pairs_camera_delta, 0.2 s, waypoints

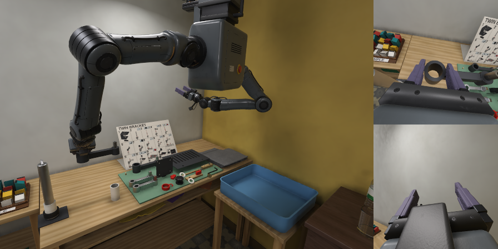R -40 -253 1345, -80 -51 32, 50 -27 82, 94. L -485 117 877, -47 37 80, 83 -12 54, 52. Base. Camera 1394, 2 -97 -26

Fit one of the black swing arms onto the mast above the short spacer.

R: position x=+0 y=+0 z=+0 rotation rx=+0.0 ry=+0.0 rz=+0.0 | L: position x=-29 y=-18 z=-41 rotation rx=+0.3 ry=-0.1 rz=-0.2 grip=-10 | base forward=+0 left=+0 turn_left=+0.0
